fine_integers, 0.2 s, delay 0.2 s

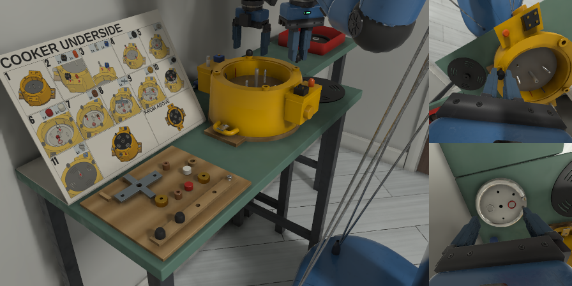R 549 -336 74, 0 0 -100, -98 21 0, 94. L 336 -111 161, 0 0 -100, 74 67 0, 17. Base. Camera 88 841 520, 38 -75 -54, -89 -45 0
54913,-33571,7374,-19745,24423,35,9400,33588,-11061,16110,-12724,-28680,-50,1725,0,0,0

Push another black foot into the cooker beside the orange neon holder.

54911,-33510,7404,-19746,24425,29,9400,33651,-10958,15542,-12746,-28687,53,5,3,-2,-2
